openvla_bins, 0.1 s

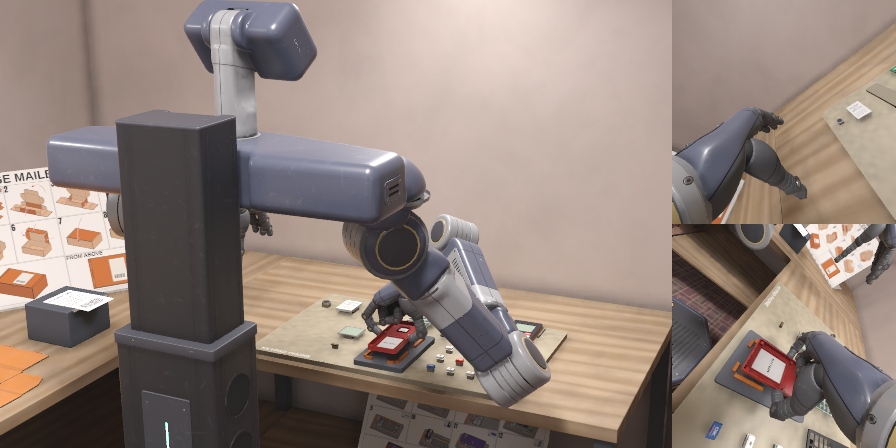R 109 211 1877, 6 95 31, -88 -10 47, 35, tips 15 13 112, 15 80 111, 6 45 64, -10 42 58, -22 42 52. L -166 41 2036, 13 86 49, -43 49 -76, 96, tips 15 12 123, 21 -106 124, 4 -106 125, -13 -107 122, -28 -104 102. Base. Camera 760, -2 -96 -28

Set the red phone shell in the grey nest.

129 131 129 128 128 128 51 128 128 128 128 128 128 128 128 128 128 128 128 128 128 128 128 128 128 128 128 128 255 128 128 128 128 128 128 128 128 128 128 128 128 128 128 128 128 128 128
